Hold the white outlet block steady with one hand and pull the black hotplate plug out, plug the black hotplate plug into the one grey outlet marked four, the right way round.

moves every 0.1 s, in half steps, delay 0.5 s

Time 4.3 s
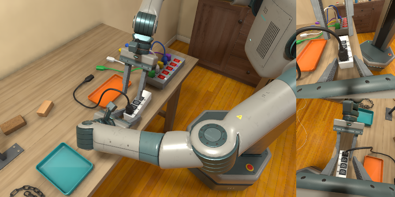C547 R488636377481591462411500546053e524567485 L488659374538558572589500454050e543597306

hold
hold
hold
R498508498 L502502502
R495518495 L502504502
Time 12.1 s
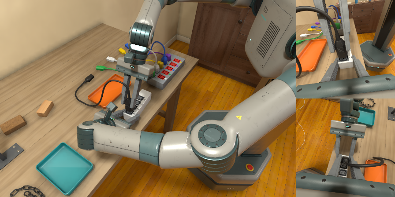C547 R485642372481591463411500546029e524571478 L488659374538557573589500454050e543598306

R536506566516498491500e501484525
R526506548513500494500
R515504527507500495500
hold
hold
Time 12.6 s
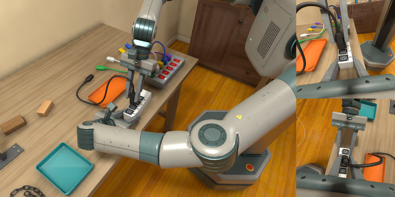C547 R489641381483594469411500546029e524569483 L488659374538557573589500454050e543598307

hold
R501502504
R503508507
R503512507
R503512505
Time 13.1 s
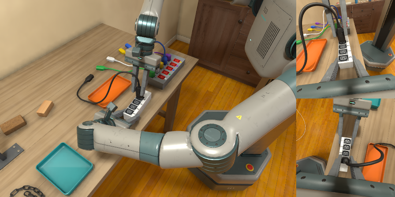C547 R494642389488596477411500546029e524566487 L488659374538557573589500454050e543598307

R504510503
R502510502
R502510502
R502510502
R502510502
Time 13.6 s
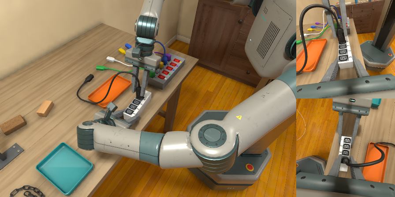C547 R494644390488596477411500546029e524567488 L488659374538557573589500454050e543598307

R502510502
R502508502
hold
hold
hold
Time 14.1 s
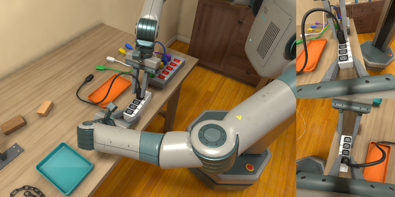C547 R494646390488596477411500546029e524569488 L488659374538557573589500454050e543598307

R500510502
R500518502
R500524502
R502526502
R502530502
R502532502
R500532502
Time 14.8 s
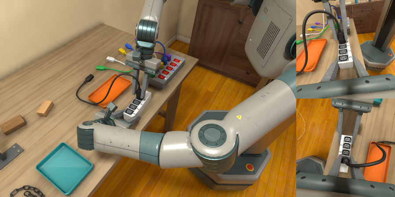C547 R494647390488596476411500546029e524570488 L488659374538557573589500454050e543598307

hold
hold
R499512504
R499502504
R499494504
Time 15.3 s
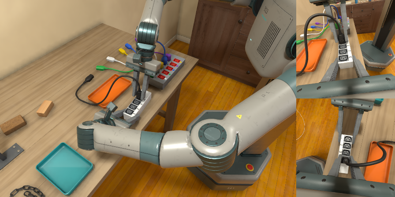C547 R494650390488596476411500546030e524571488 L488659374538557573589500454050e542598307

R499490504
hold
R502490502 L504506501498500502500
R502490502
hold
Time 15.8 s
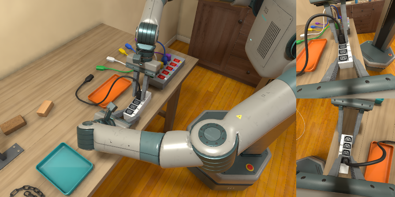C547 R494650390488596476411500546029e524572488 L488659374538557573589500454050e542598307

hold
L504506501
R502494502500500502500e500492498 L504504501
R502498502500500502525 L504502501496500501522
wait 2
R502502502
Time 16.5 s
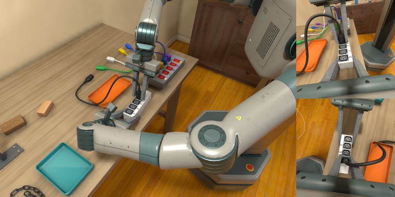C547 R494649390488597477411500546029e524571488 L488659374538556574589500454050e543598306

R502498502 L500494500
R505480507 L497482493
R510458514 L493464484
R516432525 L489444473
R520416534 L486430467
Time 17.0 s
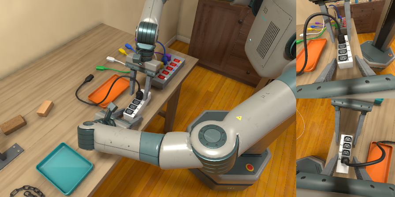C547 R494649390488596477411500546054e524570487 L488659374538557573589499454072e543598306

R523406539 L482424464
R522404543e513444541 L482422464
R521408539e513446537 L482424466e485462513
R520416534e512450531 L486430469e485464513
R516430525 L490442476
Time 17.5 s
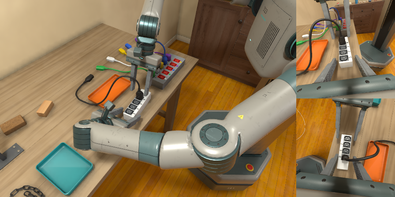C547 R495642393487596477411500546054e524567490 L486654371538558573589500454072e543596306

R510446520 L493456482
R508468512 L498474491
hold
hold
hold
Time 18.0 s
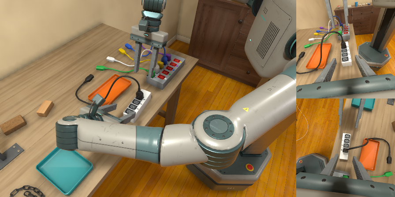C547 R499624400487596476411499546054e527555499 L482638364537558573589500454072e542588305

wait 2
L506496503
hold
L506496503
hold
L504496503
hold
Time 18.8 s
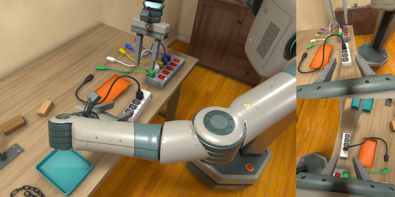C547 R500618402488596477411500546054e528551501 L481634362538558573589500454072e541585306

hold
hold
hold
L504498503
hold
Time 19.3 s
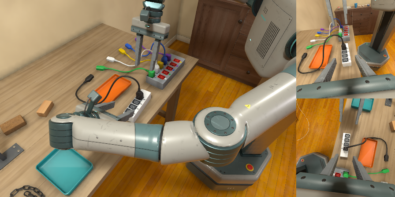C547 R500618402488596477411500546054e528551501 L481634362538558573589500454072e541585306

hold
hold
hold
hold
hold
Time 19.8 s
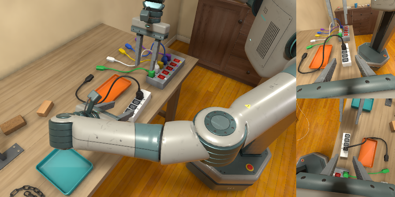C547 R500618402488596477411500546054e528551501 L481634362538558573589500454072e541585306

done
